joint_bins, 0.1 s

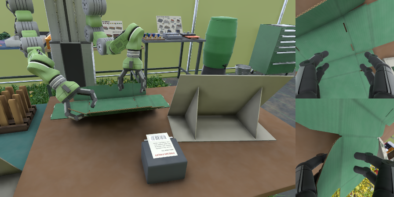R joints -24 34 26 35 54 -70 -80, 675 203 87, 31 68 -67, -52 71 48, 41, tips 18 -28 131, 18 29 130, -18 28 131, -18 -29 131. L joints 29 -12 74 56 65 -143 -76, 486 385 106, 16 -6 -99, 28 96 -2, 92, tips 18 59 150, 18 -50 150, -18 -51 150, -18 51 150. Torso joints 656. Base. Camera 1344 322 486, -88 15 -45, 15 99 3

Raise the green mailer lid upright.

128 128 128 128 128 128 128 83 128 128 128 128 128 128 128 128 128 128 128 128 140 142 119 121 140 121 96 218 128 125 128 128 128 128 128 129 128 128 128 128 128 128 128 128
